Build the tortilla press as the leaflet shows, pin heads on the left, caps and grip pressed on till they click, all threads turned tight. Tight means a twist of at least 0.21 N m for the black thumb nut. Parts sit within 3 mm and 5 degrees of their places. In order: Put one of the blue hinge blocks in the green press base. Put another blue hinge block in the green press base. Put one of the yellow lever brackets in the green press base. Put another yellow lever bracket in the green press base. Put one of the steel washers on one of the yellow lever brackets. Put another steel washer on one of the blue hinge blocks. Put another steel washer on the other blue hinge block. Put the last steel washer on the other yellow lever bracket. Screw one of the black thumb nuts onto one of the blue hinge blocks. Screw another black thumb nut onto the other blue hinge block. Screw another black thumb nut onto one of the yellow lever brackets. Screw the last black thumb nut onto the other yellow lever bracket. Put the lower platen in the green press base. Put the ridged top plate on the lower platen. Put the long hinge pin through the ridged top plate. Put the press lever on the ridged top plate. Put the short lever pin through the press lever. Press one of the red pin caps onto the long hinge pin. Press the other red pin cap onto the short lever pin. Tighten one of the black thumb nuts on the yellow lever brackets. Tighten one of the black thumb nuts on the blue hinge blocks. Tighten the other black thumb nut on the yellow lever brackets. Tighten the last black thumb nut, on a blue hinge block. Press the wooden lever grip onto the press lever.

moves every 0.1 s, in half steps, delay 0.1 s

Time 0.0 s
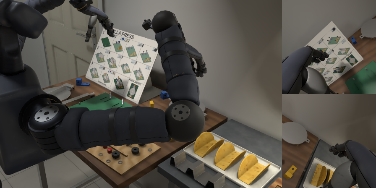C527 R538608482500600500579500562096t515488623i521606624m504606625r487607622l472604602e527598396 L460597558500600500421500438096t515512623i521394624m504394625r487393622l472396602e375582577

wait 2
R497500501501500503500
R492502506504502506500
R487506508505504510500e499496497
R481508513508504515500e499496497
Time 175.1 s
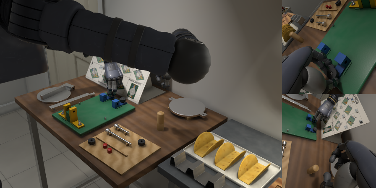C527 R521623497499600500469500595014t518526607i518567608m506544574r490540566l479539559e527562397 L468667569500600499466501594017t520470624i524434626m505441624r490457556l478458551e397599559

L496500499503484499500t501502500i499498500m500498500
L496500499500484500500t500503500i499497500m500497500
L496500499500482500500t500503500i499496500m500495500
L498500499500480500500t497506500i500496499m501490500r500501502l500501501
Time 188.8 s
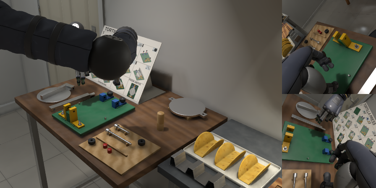C527 R478623503500600500466500594014t518526607i518567608m506544574r490540566l479539559e486562401 L435645557500600499466500594031t516477625i524430625m507430625r490460566l478461559e356597562

B499502515
R501500496 L501500496 B499502508
hold
hold
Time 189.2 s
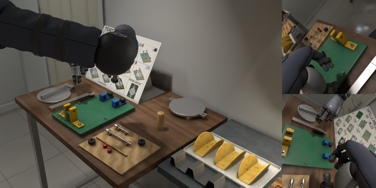C527 R476623507500600500462500593014t518526607i518567608m506544574r490540566l478539559e488562407 L430646559500600499463500593031t516477625i524430625m507430625r490460566l478461559e350597561

hold
hold
hold
Rt500500501i499501502m500500501 B500500500
Rt500494509i499509511m499501512
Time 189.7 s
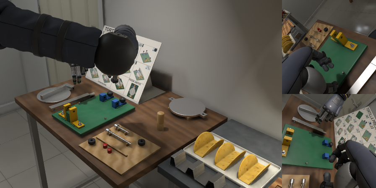C527 R476623507499600500462500593014t518526607i518567608m506544574r490540566l478539559e488562407 L430646559500600500463500593031t516477625i524430625m507430625r490460566l478461559e350598561

Rt500481517i501524517m498509532
Rt499469516i503533514m499537547
Rt500469508i505526506m501559538
Rt498479500i506512500m502547519
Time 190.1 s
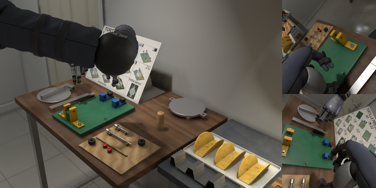C527 R476623507499600500462500593048t518509623i518591625m505553607r490540566l478539559e488562407 L430646559500600500463500593031t516477625i524430625m507430625r490460566l478461559e350598561

Ri504505499m502529502
Rm500512499
hold
R504502495500504500500t499508501i500491501m500489500 L505500485500498500500t499502500i500498500m500498501
